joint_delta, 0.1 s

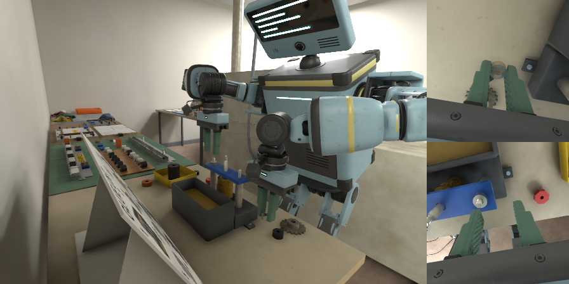R joints 124 27 -97 103 100 -86 74, 463 -88 174, 0 0 -100, 1 -100 0, 39. L joints 114 38 -101 104 -91 79 -115, 486 171 78, 1 -2 -100, 0 -100 2, 19. Torso joints 448. Base. Camera 874 472 369, -58 -78 -24, -80 59 2

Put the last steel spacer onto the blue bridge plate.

R492594484579479511485500 L553461530498559547531492 B500500500
